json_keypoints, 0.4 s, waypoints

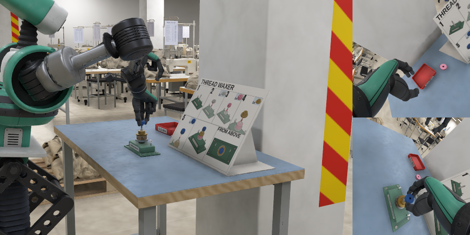R 444 -10 114, 0 0 -100, 73 69 0, 20, tips 15 29 124, 24 64 125, 6 63 125, -10 43 57, -22 41 51. L 592 240 248, -1 -1 -100, -97 26 0, 42, tips 15 -18 124, 24 -75 125, 6 -75 125, -10 -40 66, -21 -39 60. Base. Camera -177 -1518 438, 45 88 -19, 89 -45 1
{"right": {"points": [443.8, -9.5, 233.8, 429.5, -23.5, 113.8, 458.7, 4.1, 113.8], "thumb": [15.0, 28.7, 124.0], "index": [23.7, 64.4, 125.4], "middle": [5.8, 63.3, 124.9], "ring": [-10.5, 42.7, 56.6], "little": [-21.8, 41.4, 51.2]}, "left": {"points": [592.4, 240.2, 368.0, 562.0, 247.4, 248.2, 621.5, 231.7, 247.9], "thumb": [15.1, -18.4, 124.4], "index": [23.6, -75.1, 125.5], "middle": [5.9, -74.8, 125.0], "ring": [-9.6, -39.9, 66.3], "little": [-21.1, -38.8, 59.7]}, "base": [0.0, 0.0, 0.000]}

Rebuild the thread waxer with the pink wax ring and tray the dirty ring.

{"right": {"points": [450.3, -58.6, 258.7, 440.7, -66.6, 138.7, 460.6, -51.4, 138.7], "thumb": [16.3, 33.5, 123.4], "index": [22.7, 59.3, 124.3], "middle": [6.8, 63.3, 125.2], "ring": [-10.7, 42.9, 56.6], "little": [-21.8, 41.4, 52.1]}, "left": {"points": [555.1, 176.5, 346.3, 525.3, 185.6, 226.4, 584.0, 166.0, 226.3], "thumb": [15.3, -18.4, 124.2], "index": [23.6, -74.6, 125.5], "middle": [5.8, -74.8, 125.1], "ring": [-9.7, -40.3, 65.9], "little": [-20.9, -39.2, 59.5]}, "base": [-0.1, 0.1, 0.000]}
